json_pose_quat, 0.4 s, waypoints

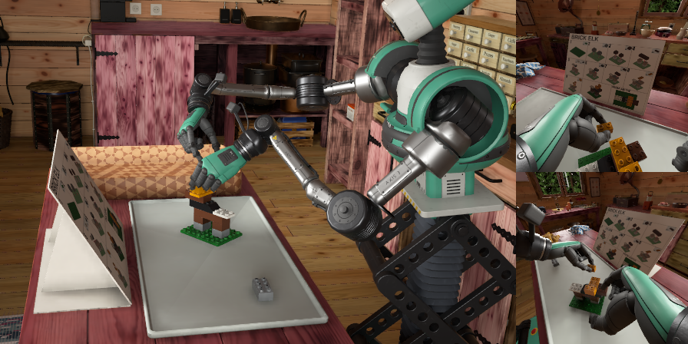R 549 -194 187, -45 42 -79, 70 72 -1, 33, tips 15 14 124, 15 79 125, 6 43 74, -10 41 66, -22 39 59. L 573 -55 151, 45 -40 -80, -68 -74 -1, 3, tips 15 -35 124, 16 -60 125, 7 -45 63, -10 -43 56, -22 -42 51. Base. Camera 556 1507 711, -8 -95 -32, -100 7 4
{"right": {"position": [0.549, -0.194, 0.187], "rotation": [0.305, -0.357, -0.875, -0.117], "gripper": 0.033, "thumb": [0.015, 0.014, 0.124], "index": [0.015, 0.079, 0.125], "middle": [0.006, 0.043, 0.074], "ring": [-0.010, 0.041, 0.066], "little": [-0.022, 0.039, 0.059]}, "left": {"position": [0.573, -0.055, 0.151], "rotation": [0.110, 0.884, -0.345, 0.296], "gripper": 0.003, "thumb": [0.015, -0.035, 0.124], "index": [0.016, -0.060, 0.125], "middle": [0.007, -0.045, 0.063], "ring": [-0.010, -0.043, 0.056], "little": [-0.022, -0.042, 0.051]}, "base": [0.000, 0.000, 0.000]}

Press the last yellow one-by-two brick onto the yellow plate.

{"right": {"position": [0.548, -0.194, 0.187], "rotation": [0.305, -0.357, -0.875, -0.116], "gripper": 0.032, "middle": [0.006, 0.044, 0.074], "ring": [-0.010, 0.040, 0.065], "little": [-0.021, 0.039, 0.059]}, "left": {"position": [0.575, -0.086, 0.148], "rotation": [0.100, 0.894, -0.321, 0.297], "gripper": 0.000, "thumb": [0.018, -0.053, 0.118], "index": [0.019, -0.041, 0.119], "ring": [-0.010, -0.043, 0.055], "little": [-0.021, -0.041, 0.052]}}
